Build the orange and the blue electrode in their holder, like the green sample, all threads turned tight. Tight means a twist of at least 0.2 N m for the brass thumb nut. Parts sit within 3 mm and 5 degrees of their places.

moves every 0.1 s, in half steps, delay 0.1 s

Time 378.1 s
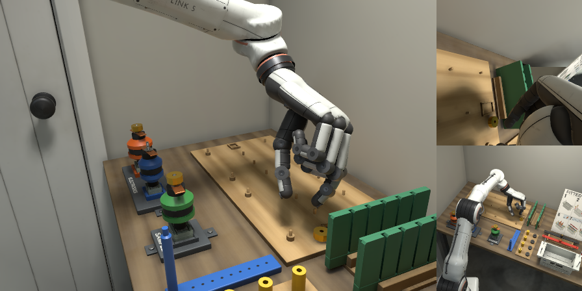C522 R532576377473588461585504448016t521540677i522593678m509562605r486557594l469556584e431486368

R524516478494512498500
R512516489
R503510495
hold
hold
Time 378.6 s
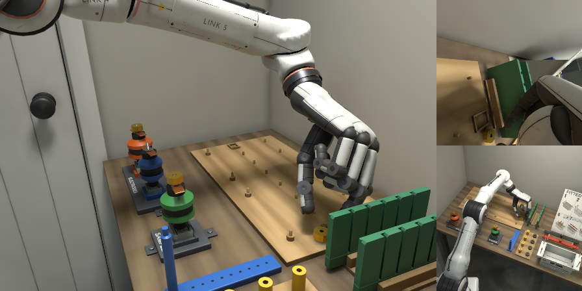C522 R539580372469587460579500439016t521540677i522593678m509562605r486557594l469556584e439496370

R497496501500500500500
hold
hold
hold
R498498499
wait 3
R497512501
R496528499
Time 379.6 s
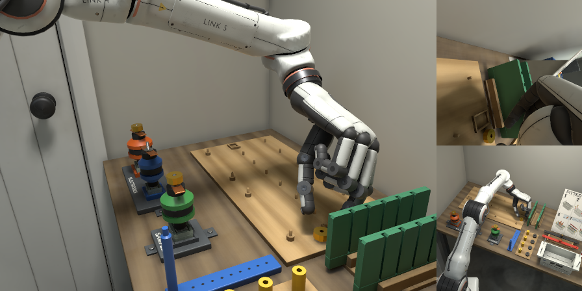C522 R539580372470587460579500439016t521540677i522593678m509562605r486557594l469556584e439496370

R496534499
R497530501
R497522501
R498516499
R498506499
